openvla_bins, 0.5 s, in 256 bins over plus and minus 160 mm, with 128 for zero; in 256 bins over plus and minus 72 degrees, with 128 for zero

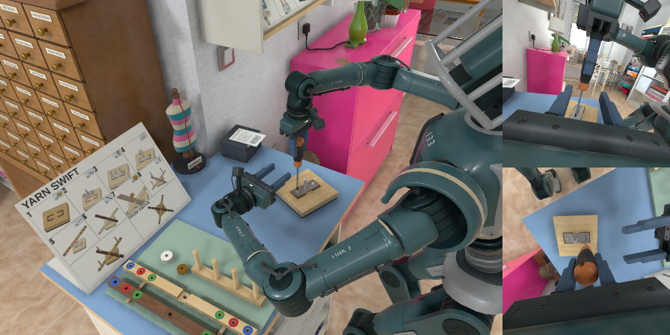R 137 -54 1142, 5 76 65, -70 49 -52, 33. L 78 14 1116, 70 -50 50, 71 42 -57, 50. Base. Camera 909, -6 -77 -64

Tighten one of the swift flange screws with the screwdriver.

129 128 129 127 118 120 0 128 128 128 128 128 128 116 128 128 128
